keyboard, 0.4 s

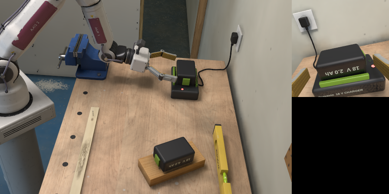R 162 835 1149, 97 22 -4, -4 0 -100, 136. Camera 1804, 3 65 76, 100 -5 0

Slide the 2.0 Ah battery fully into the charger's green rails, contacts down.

> a46 r70 w1
